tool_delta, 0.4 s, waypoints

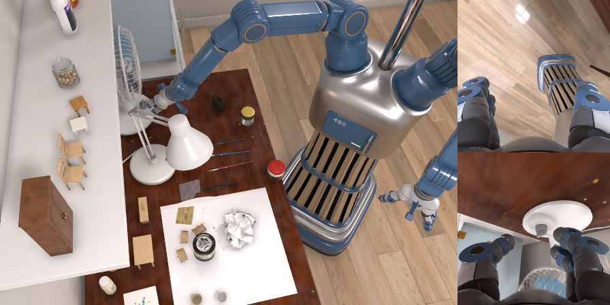R -224 1181 995, -49 79 37, -61 0 -79, 50, tips 0 -37 116, 16 36 118, -15 36 117. L 559 1081 509, 0 100 0, -83 0 55, 115, tips 0 72 116, 15 -71 117, -15 -71 117. Camera 1292, 2 84 54, 100 -3 0

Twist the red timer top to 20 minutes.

R555489459472510460503t500498500i500501500m500501500 L500500500
